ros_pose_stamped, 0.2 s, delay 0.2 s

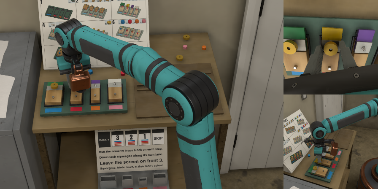R 695 242 51, 0 0 -100, -5 -100 -1, 34. Camera -591 485 1211, 68 -26 -69, -37 -93 -1
pose: {position: {x: 0.6947, y: 0.2424, z: 0.0507}, orientation: {x: -1.000, y: 0.023, z: -0.001, w: 0.003}}
gripper: {position: 0.0342}

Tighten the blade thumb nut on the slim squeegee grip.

pose: {position: {x: 0.6946, y: 0.2423, z: 0.0513}, orientation: {x: -1.000, y: 0.024, z: -0.001, w: 0.001}}
gripper: {position: 0.0002}
